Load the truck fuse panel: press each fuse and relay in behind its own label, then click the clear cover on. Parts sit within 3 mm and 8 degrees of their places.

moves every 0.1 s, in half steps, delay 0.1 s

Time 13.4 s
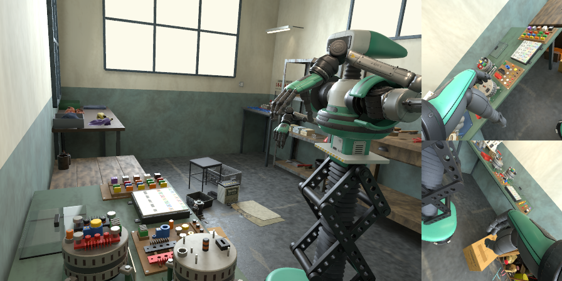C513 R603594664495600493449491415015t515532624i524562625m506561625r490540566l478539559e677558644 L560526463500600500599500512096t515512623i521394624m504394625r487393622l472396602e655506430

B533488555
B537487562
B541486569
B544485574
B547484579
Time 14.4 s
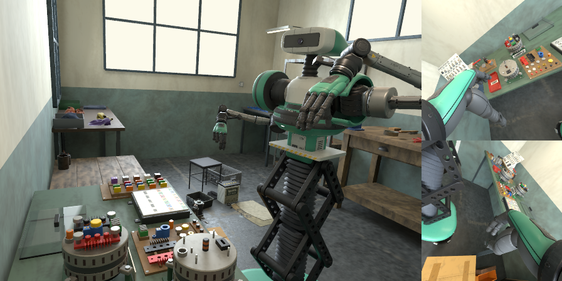C513 R512595634499600491495491401015t515532624i524562625m506561625r490540566l478539559e591558651 L569526437501600500582500558096t515512623i521394624m504394625r487393622l472396602e669506451

B546484578
B544485574
B541486569
B536487562
B531488554
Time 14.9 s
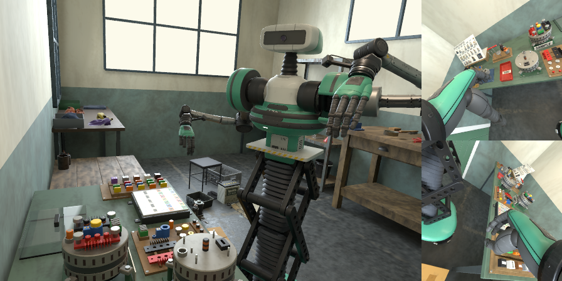C513 R468595595502600492525491404015t515532624i524562625m506561625r490540566l478539559e535558633 L581526424501600500561499579096t515512623i521394624m504394625r487393622l472396602e673506469

B527490546
B522491537
B516494527
B510496517
hold
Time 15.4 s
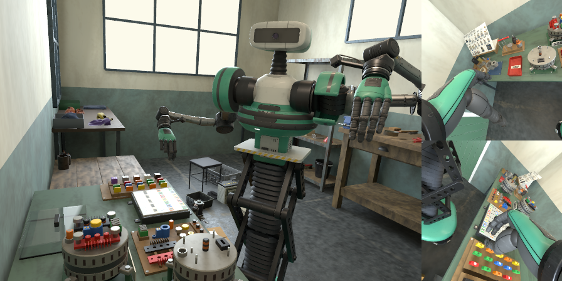C513 R453595574503600492538491408015t515532624i524562625m506561625r490540566l478539559e517558623 L588527419501600500550499587096t515512623i521394624m504394625r487393622l472396602e673506475

hold
hold
hold
hold
hold
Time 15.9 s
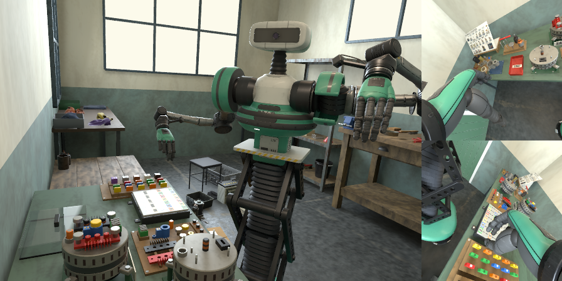C513 R452594572503600492539491408015t515532624i524562625m506561625r490540566l478539559e515558622 L589526419501600500549500587096t515512623i521394624m504394625r487393622l472396602e673506475

R496518496
R490536493
R482560490500498500500
R476576486
R479576487500498500500
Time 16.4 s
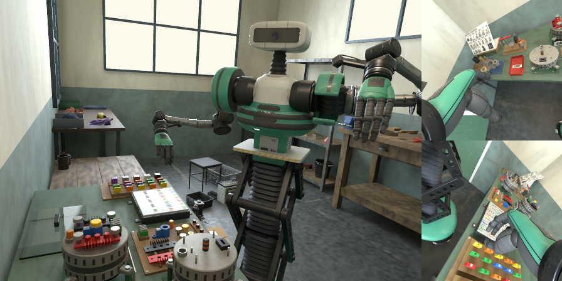C513 R450602571503600492539491408015t515532624i524562625m506561625r490540566l478539559e513560620 L589526419501600500549499587096t515512623i521394624m504394625r487393622l472396602e673506475

R485566490500498500500
R492552494
R497540497
R500524500
R501510499
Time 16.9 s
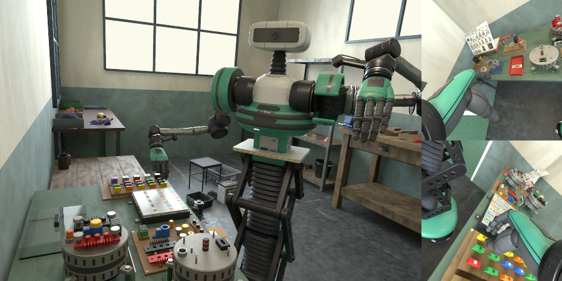C513 R447619569504600492541491409015t515532624i524562625m506561625r490540566l478539559e509564616 L589526419501600500549499587096t515512623i521394624m504394625r487393622l472396602e673506475

R500502500
hold
R500500500
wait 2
R500510497501500501500
R502518496
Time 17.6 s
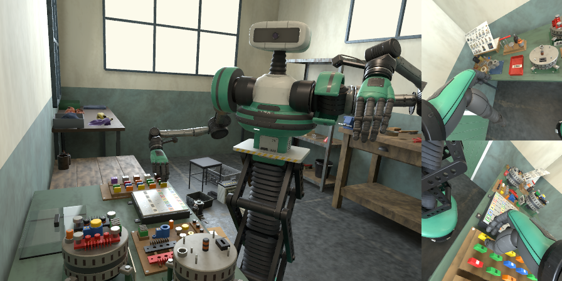C513 R447620569504600492541491409015t515532624i524562625m506561625r490540566l478539559e509564616 L589526419501600500549499587096t515512623i521394624m504394625r487393622l472396602e673506475

R501522499501500501500
R500522500
R500514500
hold
hold
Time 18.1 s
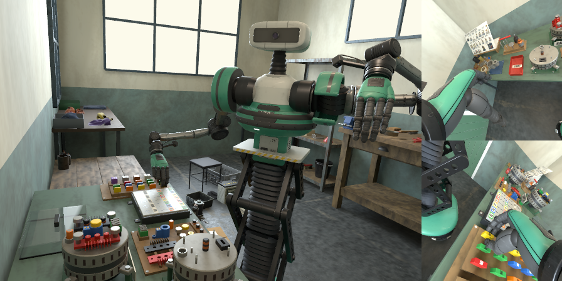C513 R447625569503600493541492409015t515532624i524562625m506561625r490540566l478539559e509565615 L589526419501600500549499587096t515512623i521394624m504394625r487393622l472396602e673506475

Rt500504500i500495500m500496500
hold
Rt500504500i500495500m500495500
Rt500504500i500494500m500495500
Rt500499500i500496500m500495500
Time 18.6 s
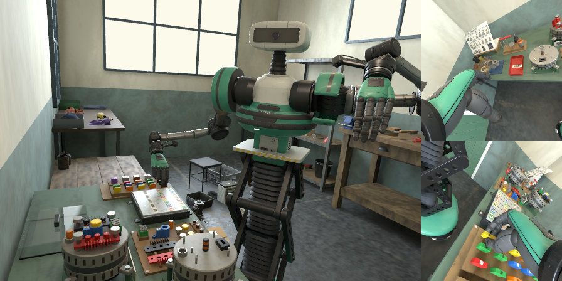C513 R447625569503600493541492409007t515535624i524557626m506557625r490540566l478539559e510565615 L589526419501600500549499587096t515512623i521394624m504394625r487393622l472396602e673506475

Rt500509497i499495498m500496498
Rt503530486i496486493m499488492r500500498l501500498
Rt507546472i495479488m498481487r500500497
R500492500t508548467i494476486m498478485l501500497
R500476500t508547468i495475486r500500497
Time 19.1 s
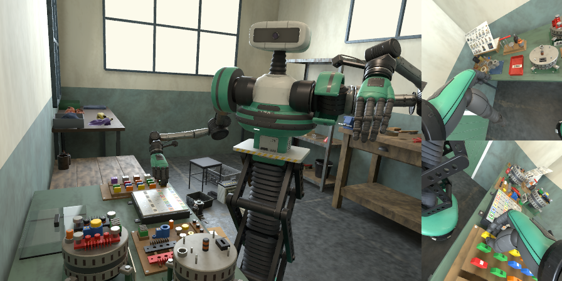C513 R447625569503600493541492409003t515538623i523555625m507555624r490540564l479539558e510565615 L589526419501600500549499587096t515512623i521394624m504394625r487393622l472396602e673506475

R500456497t508546469i495474486m498477486r500500497l501500497
R503440492
R512444469r500500497l500500498
R523464437l500500498
R531482413
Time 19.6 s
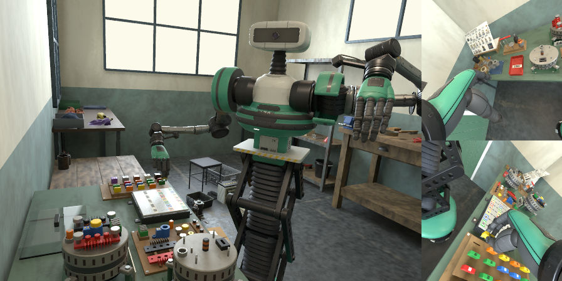C513 R448613564503600493541493409002t515538623i524555625m506555625r490540560l479539554e510564617 L589526419501600500549499587096t515512623i521394624m504394625r487393622l472396602e673506475

R533492403m499477485r500501498l500501498
R531498408
R528500416
R522508436r499501499l500501499
R514520462
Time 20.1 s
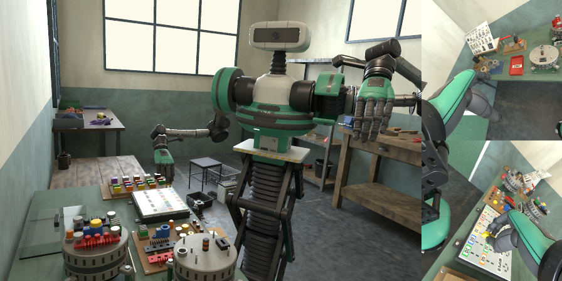C513 R456612541503600493541493409002t515538623i524555625m506555625r491541557l479540552e509568612 L589526419501600500549499587096t515512623i521394624m504394625r487393622l472396602e673506475

R506524486
R502516496r500501499l500501499
hold
R500502500
hold
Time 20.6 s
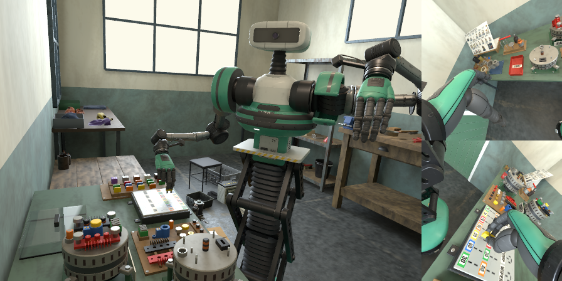C513 R457616537503600493541492409002t515538623i524555625m506555625r490542556l478542551e508570610 L589526419501600500549499587096t515512623i521394624m504394625r487393622l472396602e673506475

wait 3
R500502500
R499506499
R500510497
R499512499
R500512500
